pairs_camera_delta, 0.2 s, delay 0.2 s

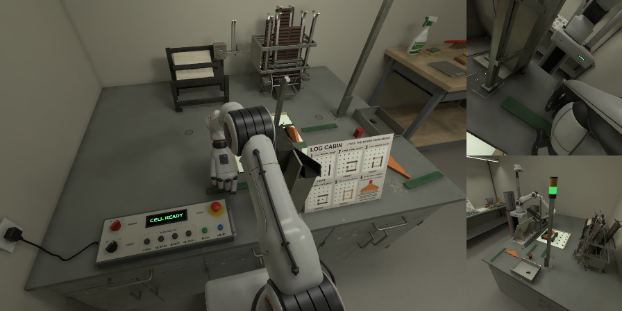R -17 135 984, 0 68 73, 20 72 -67, 26, tips 24 34 155, 23 99 156, 9 62 105, -14 57 94, -30 56 84. Base. Head -12 47. Camera 1641, 0 -68 -73

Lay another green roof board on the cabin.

position x=+0 y=+6 z=+6 grip=+1 thumb thumb_x=-1 thumb_y=+0 thumb_z=+0 index index_x=+0 index_y=+1 index_z=+0 middle middle_x=+0 middle_y=+0 middle_z=+0 ring ring_x=+0 ring_y=+0 ring_z=+0 little little_x=+1 little_y=+0 little_z=+0 | head pan=+0.1 tilt=-0.1
